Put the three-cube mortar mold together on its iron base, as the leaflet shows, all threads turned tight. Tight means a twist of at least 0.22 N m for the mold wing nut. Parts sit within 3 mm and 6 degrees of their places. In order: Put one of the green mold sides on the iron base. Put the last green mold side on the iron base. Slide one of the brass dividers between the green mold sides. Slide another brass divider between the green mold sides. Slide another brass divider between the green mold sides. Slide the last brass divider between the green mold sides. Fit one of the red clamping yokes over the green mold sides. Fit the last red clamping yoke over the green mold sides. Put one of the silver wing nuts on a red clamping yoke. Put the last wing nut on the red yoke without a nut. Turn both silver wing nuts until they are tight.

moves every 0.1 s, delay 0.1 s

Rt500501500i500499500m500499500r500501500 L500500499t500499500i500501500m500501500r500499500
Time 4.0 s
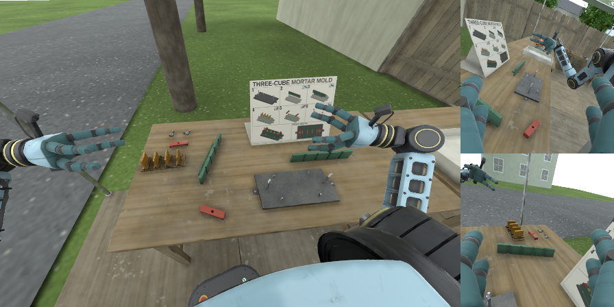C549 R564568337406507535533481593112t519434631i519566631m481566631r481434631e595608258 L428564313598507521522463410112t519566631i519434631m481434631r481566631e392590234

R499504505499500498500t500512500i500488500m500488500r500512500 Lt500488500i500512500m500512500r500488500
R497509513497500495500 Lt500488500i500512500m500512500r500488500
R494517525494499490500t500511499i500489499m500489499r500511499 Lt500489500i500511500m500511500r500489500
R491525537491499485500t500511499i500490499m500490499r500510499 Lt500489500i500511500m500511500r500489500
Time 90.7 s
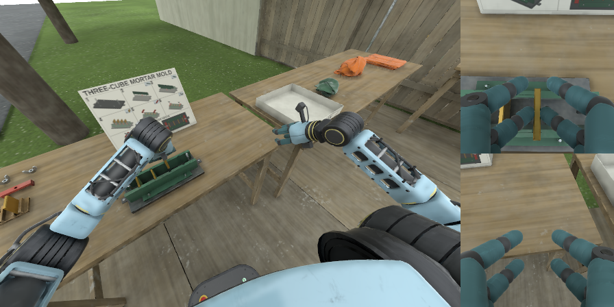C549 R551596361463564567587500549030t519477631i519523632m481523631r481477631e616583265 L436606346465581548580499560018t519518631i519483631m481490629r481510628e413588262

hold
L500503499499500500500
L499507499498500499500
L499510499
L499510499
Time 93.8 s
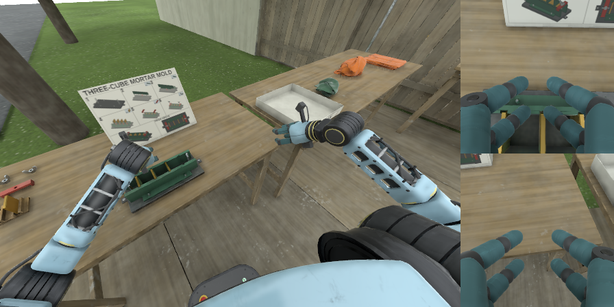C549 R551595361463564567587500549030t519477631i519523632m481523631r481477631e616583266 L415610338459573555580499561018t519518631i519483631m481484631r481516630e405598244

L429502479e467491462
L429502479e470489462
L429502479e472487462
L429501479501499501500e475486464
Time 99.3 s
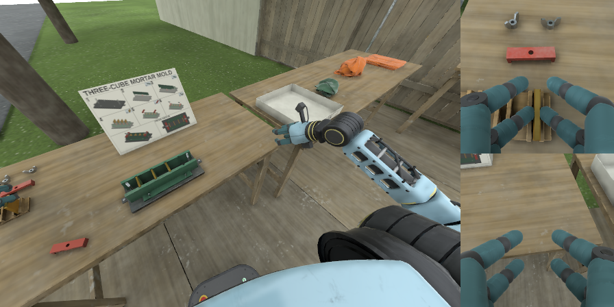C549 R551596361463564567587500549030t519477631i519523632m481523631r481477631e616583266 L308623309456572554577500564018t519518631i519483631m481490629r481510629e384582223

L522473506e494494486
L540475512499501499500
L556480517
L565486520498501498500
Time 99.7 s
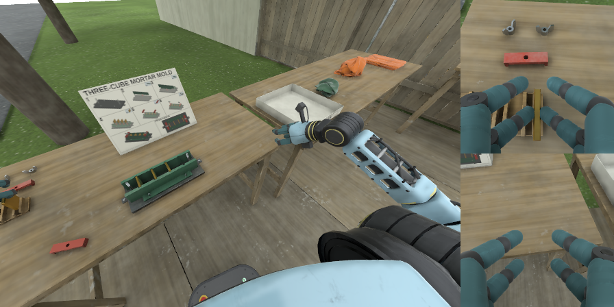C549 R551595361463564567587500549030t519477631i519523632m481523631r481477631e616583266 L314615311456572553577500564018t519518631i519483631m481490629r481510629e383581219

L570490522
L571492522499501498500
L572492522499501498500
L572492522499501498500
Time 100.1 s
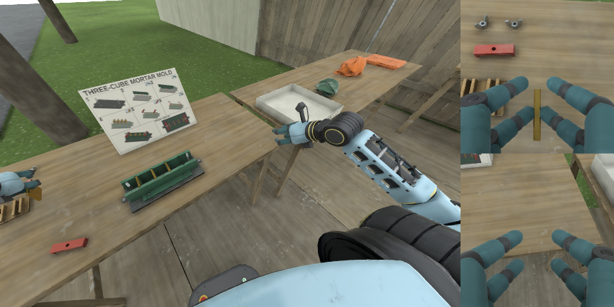C549 R551595361463564567587500549030t519477631i519523632m481523631r481477631e616583266 L335612318457573553578500563018t519518631i519483631m481490629r481510629e384583218

L572493522498501498500e507510516
L571493522e509510521
L571493523498501498500e510510525
L571492523
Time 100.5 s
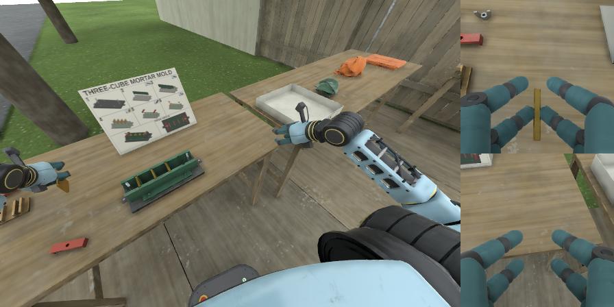C549 R551595361463564567587500549030t519477631i519523632m481523631r481477631e616583266 L356610325459575552578500563018t519518631i519483631m481490629r481510629e387586223

L571492523499501498500
L571491522499501498500
L571491522499501498500
L571492522498501499500e523507539
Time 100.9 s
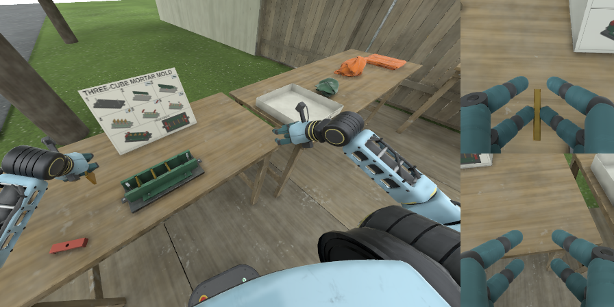C549 R551595361463564567587500549030t519477631i519523632m481523631r481477631e616583266 L378608332460577551578500562018t519518631i519483631m481490629r481510629e392590233

L571492522498501499500e525504541
L571492522498501499500e527502541
L571492522e530501542
L570492522499501498500e533500541
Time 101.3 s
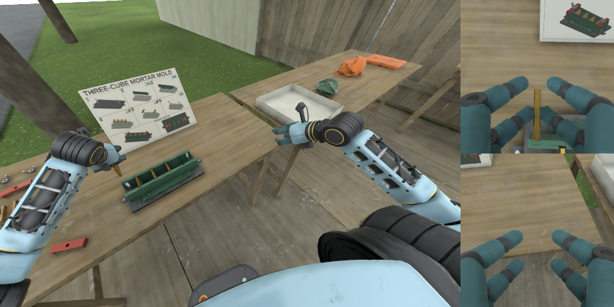C549 R551596361463564567587500549030t519477631i519523632m481523631r481477631e616583266 L400606339461578549579500561018t519518631i519483631m481490629r481510629e400592246

L570492522499501498500e536497541
L570492522499502498500e539495540
L571492522499502498500e541492539
L570492522e543490537
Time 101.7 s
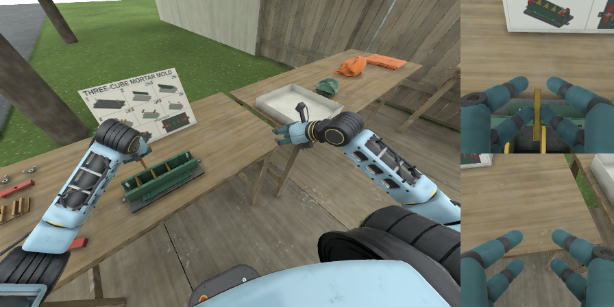C549 R551596361463564567587500549030t519477631i519523632m481523631r481477631e616583265 L421604346463579549580500561018t519518631i519483631m481490629r481510629e412591258

L568495520499501498500e544489534
L563499519499501499500e543489529
L550506514499501499500
L535511509
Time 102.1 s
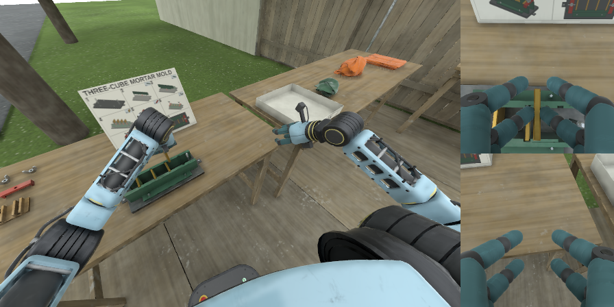C549 R551596360463564567587500549030t519477631i519523632m481523631r481477631e615583265 L442602353465580548580500560018t519518631i519483631m481490629r481510629e424587268

L519510504
hold
hold
hold
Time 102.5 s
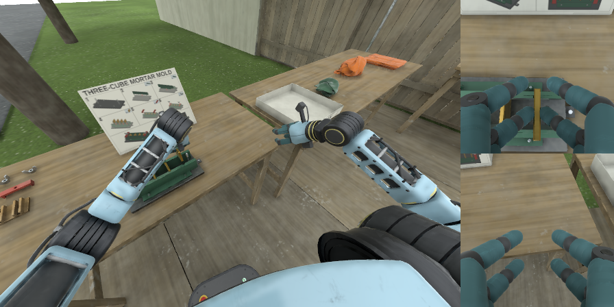C549 R551595361463564567587500549030t519477631i519523632m481523631r481477631e615583265 L448605355465581548580500560018t519518631i519483631m481490629r481510629e428587269

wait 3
L499500498
hold
L499500498
hold
hold
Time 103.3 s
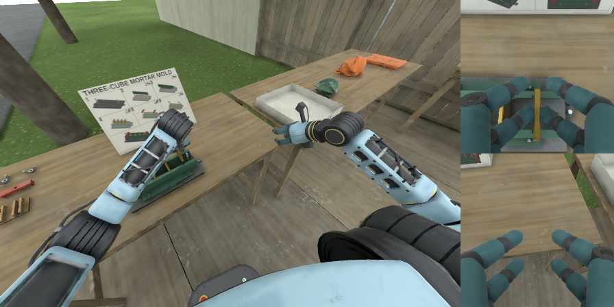C549 R551595361463564567587500549030t519477631i519523632m481523631r481477631e615583265 L448606355465581548580500559018t519518631i519483631m481490629r481510629e428588268

L499503498498500500500
L498506498497499500500
L498508498
L498509499
L499509499
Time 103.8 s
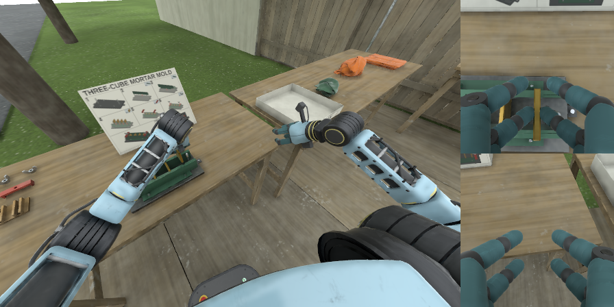C549 R551595360463564567587500549030t519477631i519523632m481523631r481477631e615583265 L448607354465582546580501560018t519518631i519483631m481490629r481510629e428588268

L499509499
L500509498501500501500
L501510497503500502500
L502513495505500504500
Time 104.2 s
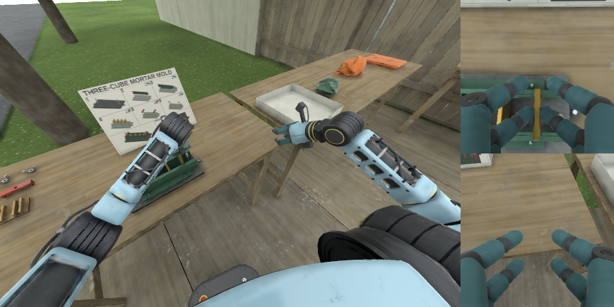C549 R551595361463564567587500549030t519477631i519523632m481523631r481477631e615583265 L448610355464582546580501560018t519518631i519483631m481490629r481510629e428589268

L503517494507500505500
L503520493507500505500
L503521494507501505500
L502520495e502514489
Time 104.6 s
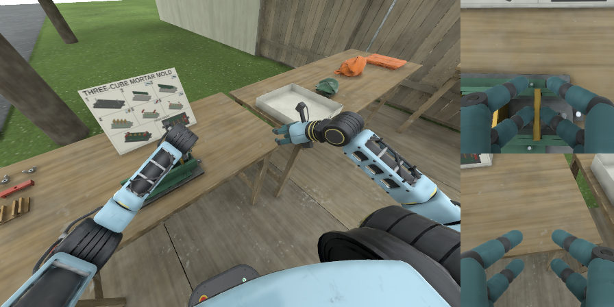C549 R551595361463564567587500549030t519477631i519523632m481523631r481477631e615583265 L448616353461577551580501560018t519518631i519483631m481490629r481510629e428593264

L501518497503500502500e505513490
L500513498502500501500
L500508498
hold
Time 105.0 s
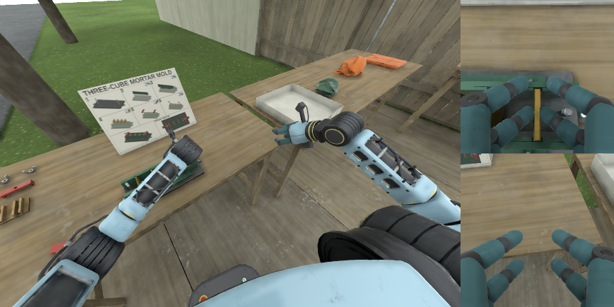C549 R551596361463564567587500549030t519477631i519523632m481523631r481477631e615583265 L449621353459574554580501560018t519518631i519483631m481490629r481510629e429597262

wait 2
Lm500508496r500492496
Lm500503499r500497499
L499499499t500499500m500499500r500501500
L499491499m500501500r500499500
L497479500m500501500r500499500
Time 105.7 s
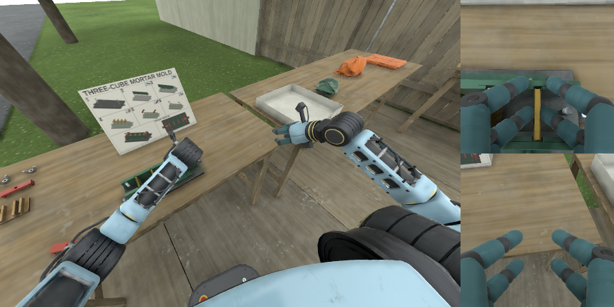C549 R551596361463564567587500549030t519477631i519523632m481523631r481477631e615583266 L449621353459573554580501560018t519517631i519483631m481489629r481511629e429597262

L490465503501501501500
L480458507502502502500
L465467513504503503500m500496501r500504501
L451483519505504503500m500494501r500505501e473490497
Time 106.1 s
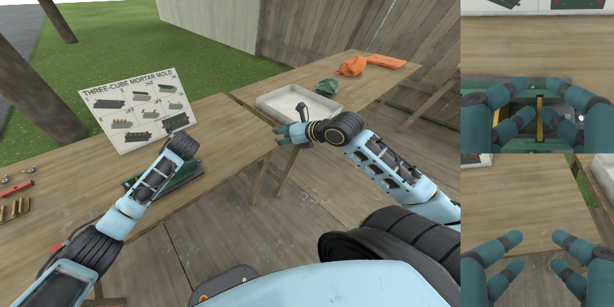C549 R551595361463564567587500549030t519477631i519523632m481523631r481477631e615583266 L445611354459572555581501559017t519517631i519483631m481490629r481510629e426594264

L442500522506505503500m500494502r500506502e469494491
L438512523506506504500
L437519523507506504500
L437522524507506504500
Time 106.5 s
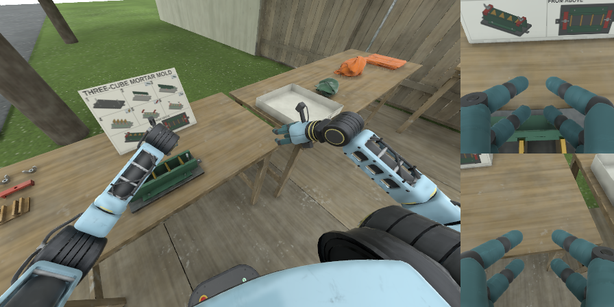C549 R551595361463564567587500549030t519477631i519523632m481523631r481477631e616583265 L429611361459568561584501555017t519517631i519483631m481484631r481516631e417592261

L438523524507506504500m500499500
L438524523507506504500r500501500
L440523522507506503500
L444521520507506503500e488493498
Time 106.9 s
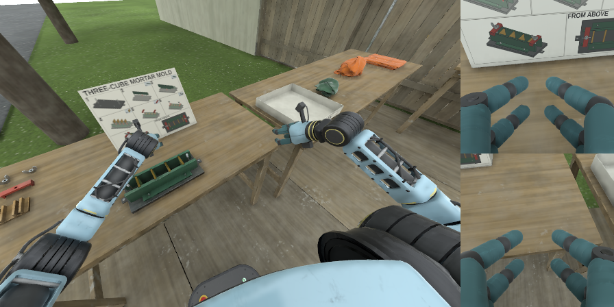C549 R551595361463564567587500549030t519477631i519523632m481523631r481477631e616583265 L410617369461562568587501550017t519517631i519483631m481484631r481517631e413592258

L454517516506505502500e491492500
L465513512505503502500
L478509507
L489505503502501501500
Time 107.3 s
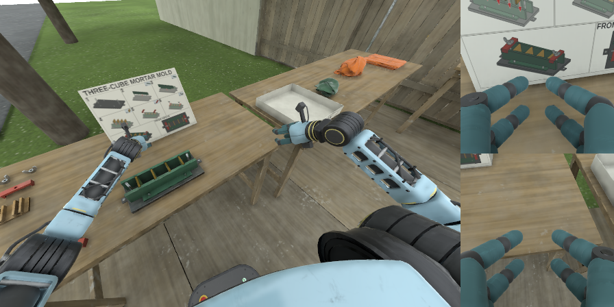C549 R551595361463564567587500549030t519477631i519523632m481523631r481477631e616583265 L396623375462557573589500546017t519517631i519483631m481483631r481517631e411589259

hold
hold
hold
hold
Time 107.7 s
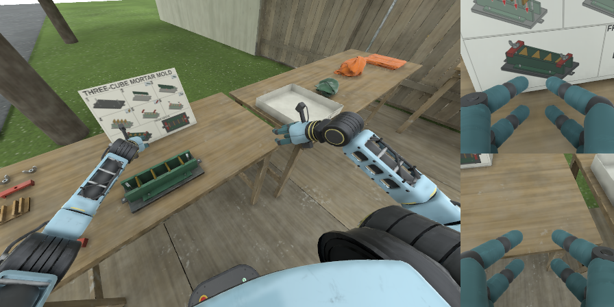C549 R551596361463564567587500549030t519477631i519523632m481523631r481477631e616583265 L394624376463556574589500545017t519517631i519483631m481483631r481517631e411589259

hold
hold
L501500499
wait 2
B501503502
B503511506
L499500499 B507523512
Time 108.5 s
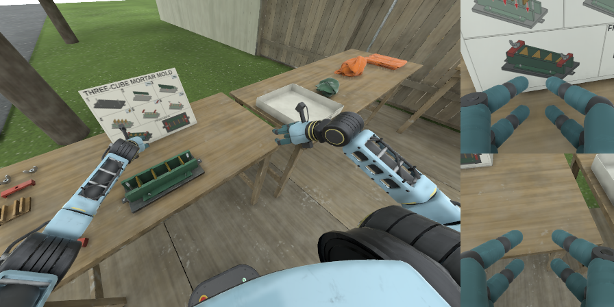C549 R550596361462564567587501549030t519477631i519523632m481523631r481477631e614583265 L394623376462556574589501545017t519517631i519483631m481483631r481517631e410589259

B510535519
B513546526
B514555531
B516561534
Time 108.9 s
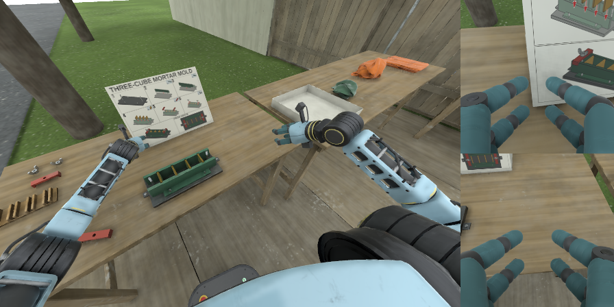C549 R550596360462564567587500549030t519477631i519523632m481523631r481477631e615583265 L394624376462556574589500545017t519517631i519483631m481483631r481517631e410589258

B517565536
B518566537
B517565536
L500499499 B516561534
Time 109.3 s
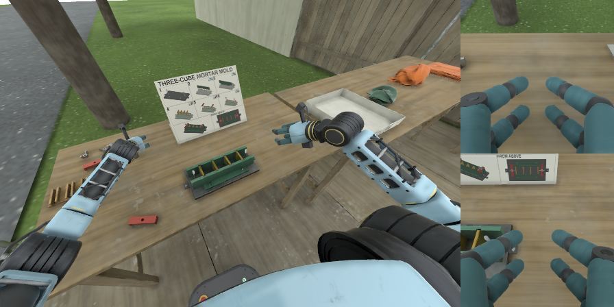C549 R551596360463564567587500549030t519477631i519523632m481523631r481477631e616583265 L394624376463556574589500545017t519517631i519483631m481483631r481517631e411589258

B514555531
B512547526
B510536520
B507525514
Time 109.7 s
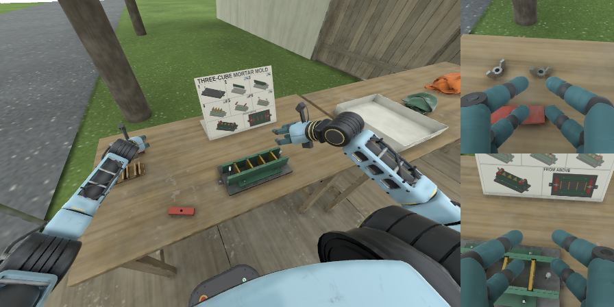C549 R551595360463564567587500549030t519477631i519523632m481523631r481477631e617583266 L395624376463556574589500545017t519517631i519483631m481483631r481517631e412589259

B504512508
hold
hold
hold
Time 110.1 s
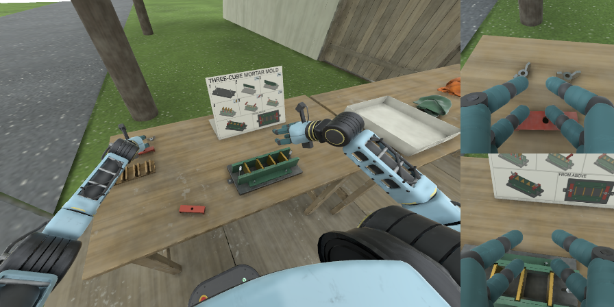C549 R551596360463564567587500549030t519477631i519523632m481523631r481477631e615583265 L394623376463556574589500545017t519517631i519483631m481483631r481517631e411589259

hold
hold
hold
hold
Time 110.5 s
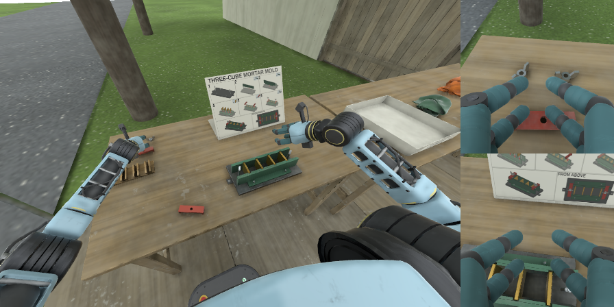C549 R551596361463564567587500549030t519477631i519523632m481523631r481477631e616583265 L394624376463556574589500545017t519517631i519483631m481483631r481517631e411589259

Lt500509500i500491500m500491500r500509500
Lt500521500i500480500m500479500r500520500
Lt500531500i500469500m500469500r500531500
Lt500534500i500465500m500465500r500535500
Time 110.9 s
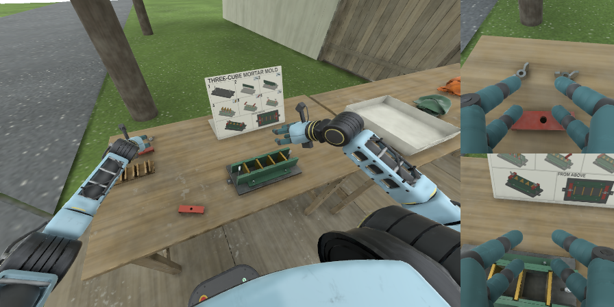C549 R551596361463564567587500549030t519477631i519523632m481523631r481477631e616583265 L394624376463556574589500545055t519537631i519466632m481466632r481534632e411589259

hold
Lm500485499
hold
hold
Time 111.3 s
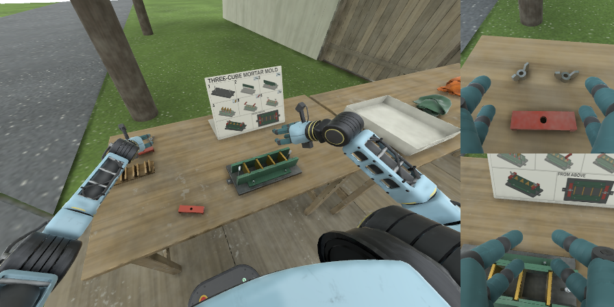C549 R551596361463564567587500549030t519477631i519523632m481523631r481477631e616583265 L394624376463556574589500545103t519560631i519441631m481441631r481559631e411589259

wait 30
L501501499
L503505499
L505510499
L507516500
L507519500500501500500
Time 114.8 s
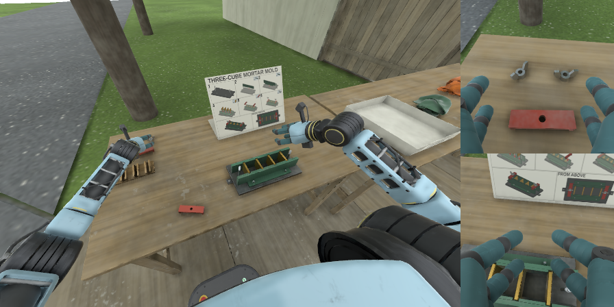C549 R551596361463564567587500549030t519477631i519523632m481523631r481477631e616583266 L395625376463556574589500545103t519560631i519440631m481440631r481560631e412590259

L506519500
L503516499
L501510498
hold
